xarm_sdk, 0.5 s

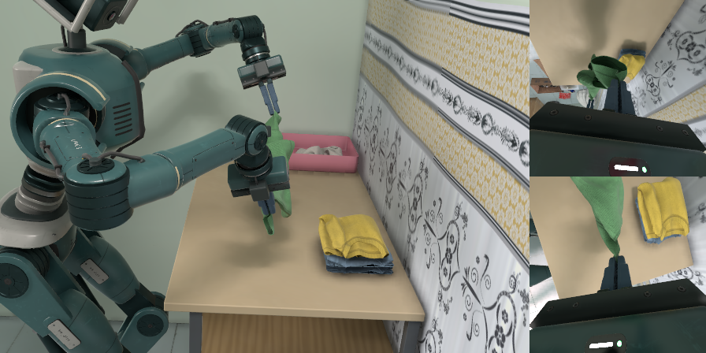R 441 -204 172, 27 44 -86, 96 -11 25, 3. L 466 101 294, 34 -40 -85, 94 5 35, 3. Base. Camera 344 -1238 646, 8 93 -37, 100 -6 6
right.set_servo_cartesian([440.7, -203.8, 171.7, 163.8, -27.0, 90.8])
right.set_gripper_position(21)
left.set_servo_cartesian([466.2, 101.3, 294.3, 157.9, 23.1, 83.9])
left.set_gripper_position(20)
base.move(0.0, 0.0, 0.0)

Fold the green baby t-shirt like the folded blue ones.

right.set_servo_cartesian([442.2, -176.8, 164.8, 163.8, -33.2, 92.2])
right.set_gripper_position(0)
left.set_servo_cartesian([461.7, 100.2, 359.0, 153.5, 28.9, 80.0])
left.set_gripper_position(44)
